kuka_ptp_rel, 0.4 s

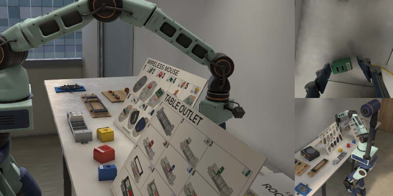R joints 32 60 11 63 -12 58 -141, 602 -290 41, 0 -1 -100, -86 -51 1, 72. Torso joints 376. Base. Camera 94 -1152 502, 31 91 -27, 95 -32 3

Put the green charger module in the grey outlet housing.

PTP_REL {A1 0.00, A2 0.00, A3 0.00, A4 -0.05, A5 -0.02, A6 0.03, A7 -0.01}
GRIP(25.4)
